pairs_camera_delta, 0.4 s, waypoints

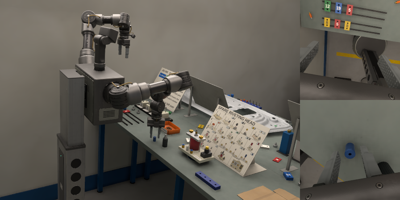R 31 232 2228, -8 95 32, 100 6 6, 38. L -194 -328 2508, -7 95 32, 47 31 -82, 110. Base. Camera 961, 7 -95 -32

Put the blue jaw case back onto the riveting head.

R: position x=-1 y=+18 z=+7 rotation rx=+0.1 ry=+0.0 rz=-0.1 | L: position x=+0 y=+0 z=+0 | base forward=+0 left=+0 turn_left=+0.0
